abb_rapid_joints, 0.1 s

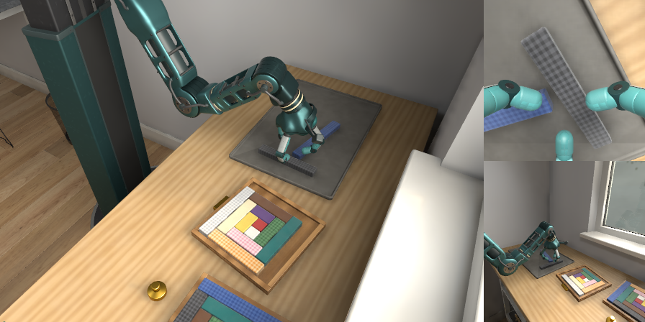R joints 12 24 106 17 -92 159, 533 -67 797, 0 0 -100, -97 -25 0, 47, tips 0 -32 136, 27 16 136, -27 16 136. Torso joints 554. Base. Camera 635 -785 1473, -23 67 -70, 95 32 0
MoveAbsJ [12.3,23.6,105.6,16.8,-92.1,159.3], vmax, fine, tool0;
g_MoveTo 46.8;
Set_thumb [0.0,-32.3,136.3];
Set_index [27.1,15.7,136.2];
Set_middle [-27.3,15.7,136.5];
Set_torso [553.9];
Set_base [0.0,0.0,0.0];

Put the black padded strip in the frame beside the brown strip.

MoveAbsJ [12.6,23.3,105.3,17.1,-91.6,159.1], vmax, fine, tool0;
g_MoveTo 47.2;
Set_thumb [0.0,-32.8,136.8];
Set_index [26.9,15.7,135.8];
Set_middle [-27.1,15.8,136.1];
